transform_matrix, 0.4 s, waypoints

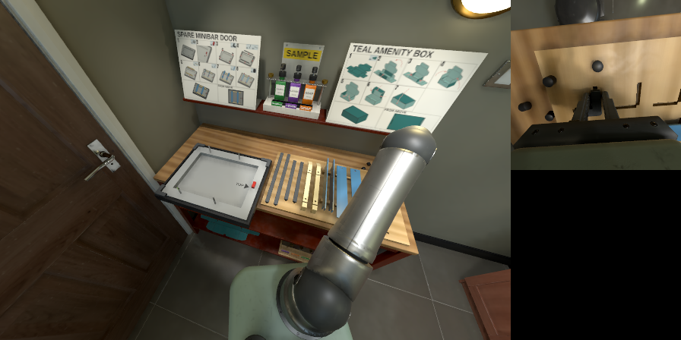R 471 -478 26, 0 0 -100, -93 36 0, 23. Base. Camera 10 145 698, 65 -4 -75, -6 -100 0
matrix: -0.364 -0.932 -0.003 0.471 -0.932 0.364 0.002 -0.478 -0.001 0.003 -1.000 0.026; gripper: 0.023
base: 0.000 0.000 0.000

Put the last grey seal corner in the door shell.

matrix: -0.364 -0.932 0.006 0.470 -0.932 0.364 0.002 -0.478 -0.004 -0.005 -1.000 0.027; gripper: 0.000
